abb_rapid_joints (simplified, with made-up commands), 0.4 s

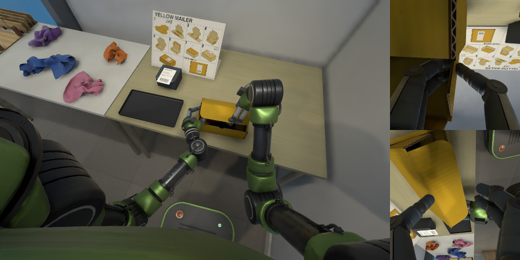R joints -19 15 122 -7 -95 -152, 534 -48 216, 4 24 -97, -99 13 -1, 62, tips 0 -41 145, 12 39 147, -12 39 147. L joints -28 -8 98 -83 -61 -14, 595 108 106, 97 -13 -20, 15 99 8, 0, tips 0 7 144, 12 -8 146, -12 -7 146. Torso joints 558. Base. Camera 96 16 806, 47 12 -87, 24 -97 0
T_ROB_R: MoveAbsJ [-18.9,15.1,122.0,-6.8,-95.0,-151.9], v10, fine, tool0;
T_ROB_R: g_MoveTo 62.2;
T_ROB_R: Set_thumb [0.0,-40.5,145.2];
T_ROB_R: Set_index [11.5,38.9,146.5];
T_ROB_R: Set_middle [-11.5,38.7,146.8];
T_ROB_L: MoveAbsJ [-28.1,-8.4,98.2,-83.5,-60.6,-13.9], v10, fine, tool0;
T_ROB_L: g_MoveTo 0.0;
T_ROB_L: Set_thumb [0.0,6.9,144.0];
T_ROB_L: Set_index [11.5,-7.7,146.4];
T_ROB_L: Set_middle [-11.5,-6.5,145.6];
Set_torso [558.1];
Set_base [0.0,0.0,0.0];

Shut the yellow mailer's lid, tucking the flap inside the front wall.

T_ROB_R: MoveAbsJ [-21.0,24.1,103.5,-5.3,-92.7,-158.6], v200, fine, tool0;
T_ROB_R: Set_thumb [0.0,-41.0,145.2];
T_ROB_R: Set_index [11.5,38.9,146.8];
T_ROB_R: Set_middle [-11.5,38.7,146.7];
T_ROB_L: MoveAbsJ [-28.0,-8.2,98.0,-82.8,-60.6,-14.9], v10, fine, tool0;
T_ROB_L: Set_thumb [0.0,-10.4,135.3];
T_ROB_L: Set_index [11.5,16.3,131.5];
T_ROB_L: Set_middle [-11.5,2.6,142.2];
Set_base [-0.1,0.0,0.0];
